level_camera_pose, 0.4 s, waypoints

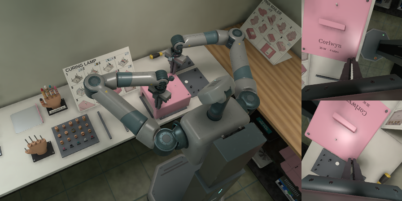R 199 1338 1153, 0 100 1, -80 0 60, 7. L 98 1338 883, 0 100 -1, 77 -1 -64, 8. Base. Camera 1464, 3 82 57, 100 -4 0
R550835538500600501420500560007 L524835471500600499577499436008 B500500500

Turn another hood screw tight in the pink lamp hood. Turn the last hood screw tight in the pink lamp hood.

R550835538500600500508500600000 L525835471500600500488500401000
